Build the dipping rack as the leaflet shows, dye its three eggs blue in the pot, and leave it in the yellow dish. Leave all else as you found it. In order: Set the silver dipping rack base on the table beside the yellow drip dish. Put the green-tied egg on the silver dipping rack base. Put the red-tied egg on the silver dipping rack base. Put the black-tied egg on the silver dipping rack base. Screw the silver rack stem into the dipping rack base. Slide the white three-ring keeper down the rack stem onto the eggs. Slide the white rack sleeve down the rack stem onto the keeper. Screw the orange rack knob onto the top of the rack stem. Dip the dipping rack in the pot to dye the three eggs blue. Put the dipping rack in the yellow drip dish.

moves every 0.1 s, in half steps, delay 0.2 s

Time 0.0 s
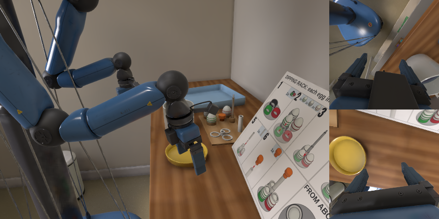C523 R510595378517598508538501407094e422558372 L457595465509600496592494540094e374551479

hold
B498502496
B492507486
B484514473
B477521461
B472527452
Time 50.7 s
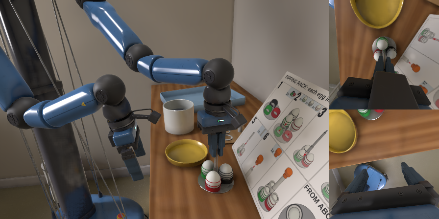C523 R473595376519598502504501400094e389558400 L527593381500600500598500518009e474530440

L498506501498606501500
L499506503498608501500
L498506501500608500500
L498506501500608500500
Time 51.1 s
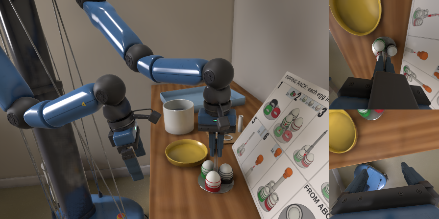C523 R473595376519598502504501400094e389558400 L527593381500600500594500465009e474530440

L498506501501608502500
L499506503501608502500
L499506503500608500500
L499506503500608500500
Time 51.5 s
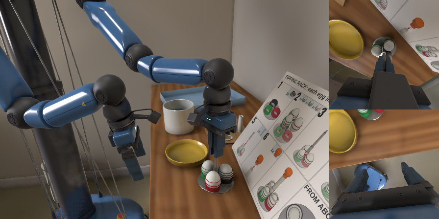C523 R473595376519598502504501400094e389558400 L528593381500600500540500408009e474530439

L499506503501608502500
L499506503501608502500
L497506503500608500500
L499506503502608499500
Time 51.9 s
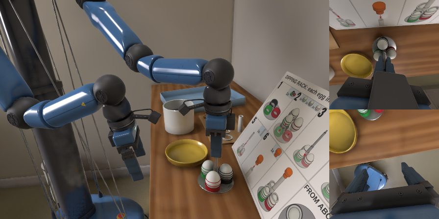C523 R473595376519598502504501400094e389558400 L528593381500600500461500408009e474530439

L499506503502608499500
L499506503500608500500
L501506502500608500500
L501506502502608499500
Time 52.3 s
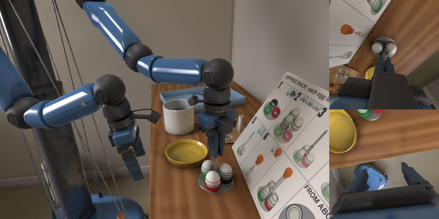C523 R473595376519598502504501400094e389558400 L527593381500600500407500464009e474530440

L501506502502606499500
L501506502500608500500
L501506502500608500500
L501506502499608498500
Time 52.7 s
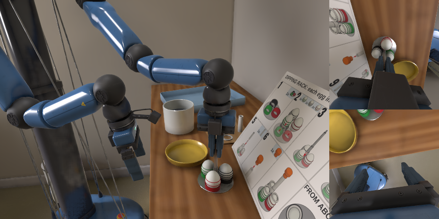C523 R473595376519598502504501400094e389558400 L527593381500600500409500543009e474530440

L501506502499608498500
L501506502500608500500
L501506502500608500500
L500506500499600498511
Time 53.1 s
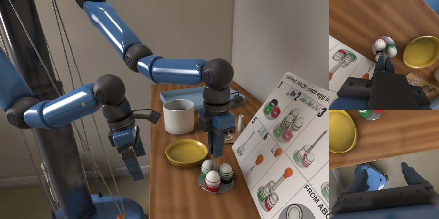C523 R473595376519598502504501400094e389558400 L527593381500600500468500595009e474531440

L500506500499568498500
L500506500500534500500
hold
hold
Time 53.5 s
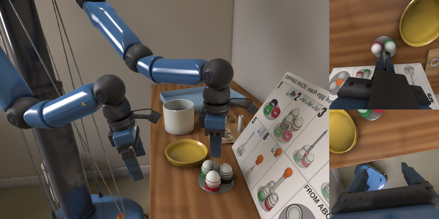C523 R473595376519598502504501400094e389558400 L527593381500600500535500594009e474531440

hold
hold
hold
L500500500
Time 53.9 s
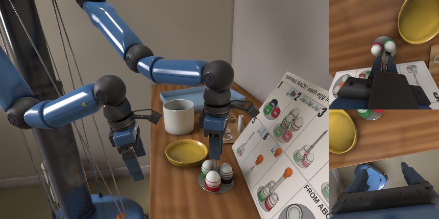C523 R473595376519598502504501400094e389558400 L527594381500600500540500592020e473531440

hold
hold
hold
L500498500500456500500
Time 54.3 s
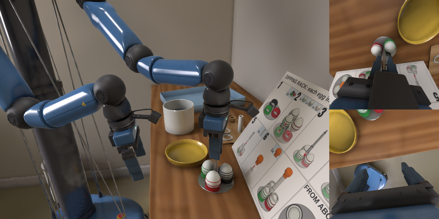C523 R473595376519598502504501400094e389558400 L527594381500600500540500592020e473531440

L500496500500410500500
L500496500500392500500
L501498502500390500500
L499498503500390500500
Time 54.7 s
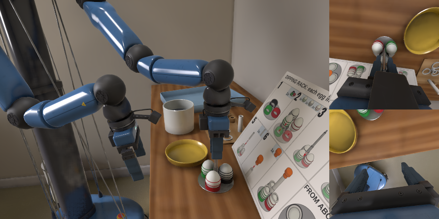C523 R473595376519598502504501400094e389558400 L527593381500600500498500600020e474531440

L498498501500390500500
L498498501500390500500
L500498500500390500500
L500500500500390500500
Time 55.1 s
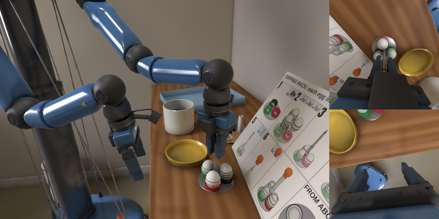C523 R473595376519598502504501400094e389558400 L527593381500600500424500565020e473531440

L500500500500390500500
L500500500500392500500
L500498500500390500500
L498498501501390502500
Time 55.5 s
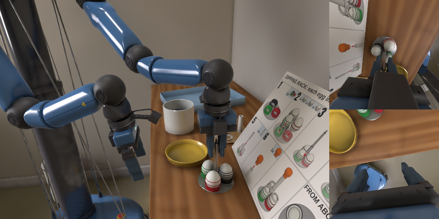C523 R473595376519598502504501400094e389558400 L527593381501600500401501488020e473531440

L498500501501390502500
L500500500500390500500
L500500500500390500500
L498500501500392500500
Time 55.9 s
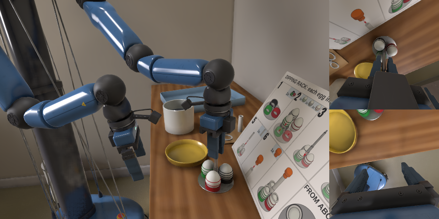C523 R473595376519598502504501400094e389558400 L527593381500600501442500419020e474530439

L500498500500392500500
L500498500500390500500
L500498500500390500500
L498500501500390500500
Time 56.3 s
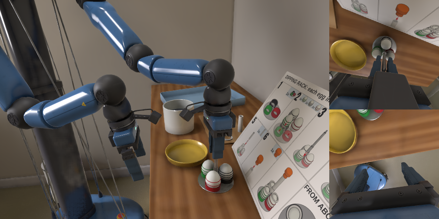C523 R473595376519598502504501400094e389558400 L527593381499600500520501402020e474530440

L498500501500390500500
L500500500500390500500
L500500500500390500500
L500498500500390500500
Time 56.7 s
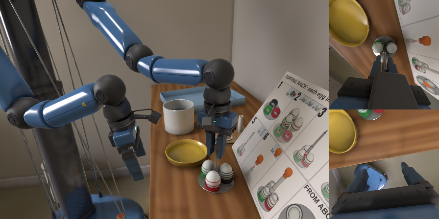C523 R473595376519598502504501400094e389558400 L527593381499600500586501449020e474530440

L500498500500398500486
L500500500500432500500
L500500500500468500500
L500500500500488500500
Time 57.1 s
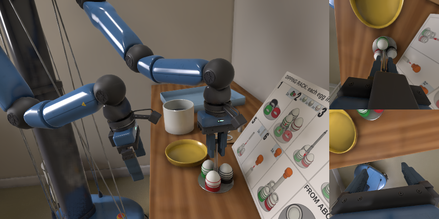C523 R473595376519598502504501400094e389558400 L527593381499600499597501523020e474531440

hold
hold
L498500501500500500497
L498500501500500500497
L498500501500500500497
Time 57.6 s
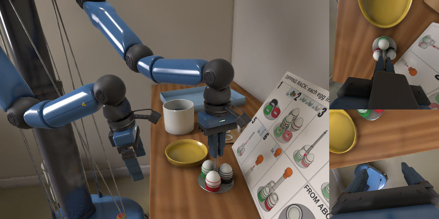C523 R473595376519598502504501400094e389558400 L527593381500600500595500532009e474531440

L498500501500500500497
hold
L500500500500502500497
L500500500500502500497
L500500500500524500497
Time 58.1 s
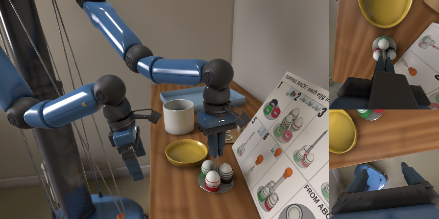C523 R473595376519598502504501400094e389558400 L527593381500600500595500532009e473531440

L500500500500568500497
L501502502500600500497
L501504502500608500497
L500504500500610500500
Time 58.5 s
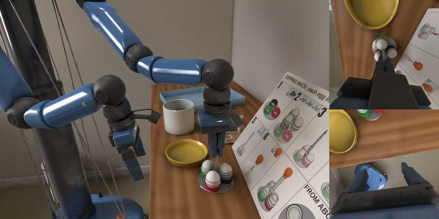C523 R473595376519598502504501400094e389558400 L527593381500600500600500498009e473531440

L500506500500610500497
L500506500500610500497
L501506502500610500500
L501506502500608500497
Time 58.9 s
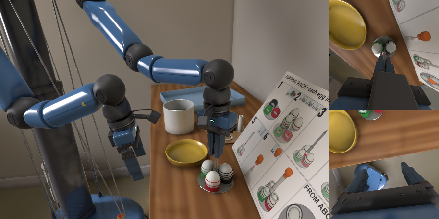C523 R473595376519598502504501400094e389558400 L527593381500600500566500425009e474530440

L501506502500608500497
L500506500500610500497
L500506500500610500497
L500506500500610500500
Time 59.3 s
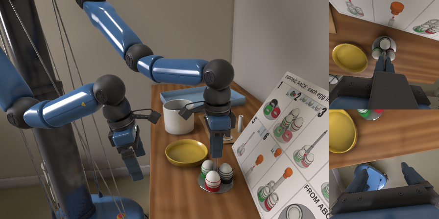C523 R473595376519598502504501400094e389558400 L527593381499600500490500401009e474530440

L501506502500610500497
L501506502500610500497
L500506500500610500497
L500506500500610500497
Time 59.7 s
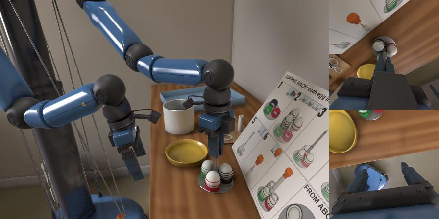C523 R473595376519598502504501400094e389558400 L527593381500600500419500441009e474530439

L500506500500610500497
L500506500500610500497
L500506500500610500497
L500506500500610500497
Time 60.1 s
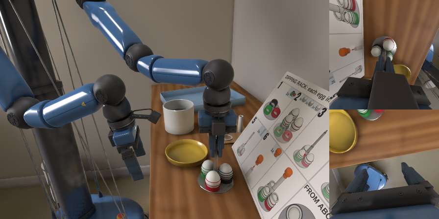C523 R473595376519598502504501400094e389558400 L527593381500600501402500520009e474530439

L500506500500608500497
L500506500500608500497
L500506500498610501497
L500506500498610501497
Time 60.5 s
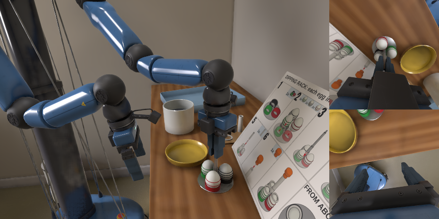C523 R473595376519598502504501400094e389558400 L527593381500600500448500585009e474530439

L500506500500610500500
L500506500500588500511
L500506500500550500500
L500506500500520500500
